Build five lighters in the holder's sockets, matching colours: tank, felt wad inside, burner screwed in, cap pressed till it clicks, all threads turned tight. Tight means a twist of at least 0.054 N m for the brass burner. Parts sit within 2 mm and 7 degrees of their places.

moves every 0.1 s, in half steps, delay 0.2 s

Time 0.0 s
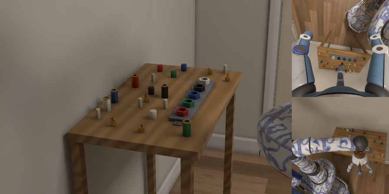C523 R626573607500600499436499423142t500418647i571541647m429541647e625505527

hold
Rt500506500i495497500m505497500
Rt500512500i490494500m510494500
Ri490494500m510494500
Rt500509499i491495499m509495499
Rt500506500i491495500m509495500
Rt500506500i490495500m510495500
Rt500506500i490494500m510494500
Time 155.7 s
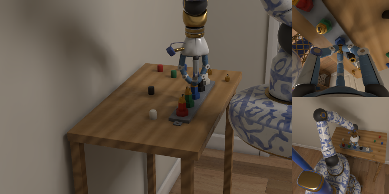C523 R536639611500600500509500600010t500487644i512506644m489506645e549521553

R500502500500608500500
R500502500500608500500
R500502498500610500500
R500502498500610500500e466544472
R500502500500610500500
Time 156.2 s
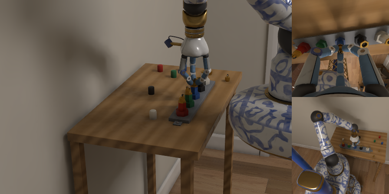C523 R536639611500600500591500542010t500487644i511506644m489506644e540530544

R502502500498608500500
R502502498498608502500e475544481
R500502498500608500500
R500502498500604500500
R502502500500578500500
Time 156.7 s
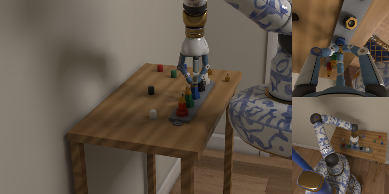C523 R536639611500600500582500442010t500487645i512506644m489506644e532541537

R502502500500546500500
R500502500500520500500
R500502498498506500500
hold
hold
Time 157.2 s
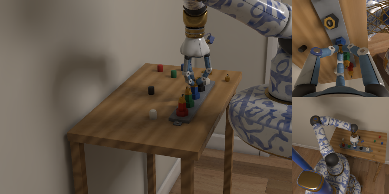C523 R536639611500600501533501406010t500487645i512506644m489506644e529547535

Rt500511495i485493492m514491491
R500502500500496498500t500504498i495498497m505497497
R500502500500478498500t500499500i501500500m499500500
R500502500500452500500t500499500i501501500m499501500e504490506
R502502500500424500500t500498500i501501500m499501500
R502502500500400498500t500498500i502501500m498501500
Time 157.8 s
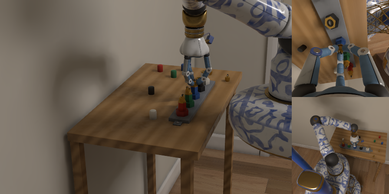C523 R536639611500600500538500408012t500486645i512507644m488506645e530547535

R500500500500390498500t500498500m498501500
R500500500500392500500i502500500e523462519
R500500500500392500500t500498500i502501500m498502500
R500500500500392500500t500498501i502501501m498502501
R500498500500390500500t500497501i503502501m497502501e528462524
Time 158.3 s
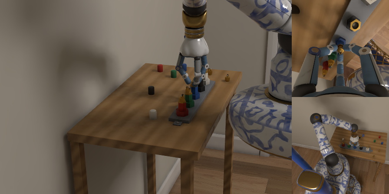C523 R536639611500600500596500473018t500483645i515508645m485508645e534538539

R502498500500392500500t500497501m497502501
R500500500500392498500i502502501
R500500502500390498500m498501501
R500498500500392500500i501501501e532466530
R500498500500392500500
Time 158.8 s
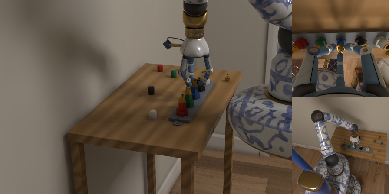C523 R536639611500600500572500570025t500479646i518510646m482510646e542527546

R500500500500392500500t500499500
R500500502500390500500
R500498500500390500500e530480528
R500498500500392500500
R500500500500392500500
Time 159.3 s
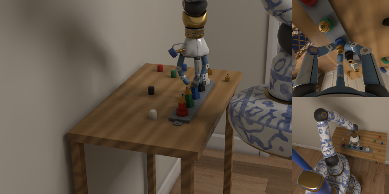C523 R536639611500600500475500597028t500478646i519511647m481511647e552519556

R502500502500392500500
R500500500500392500500
R500500498500396500500e517492519
R500500500500412498500
R500500500500434498500
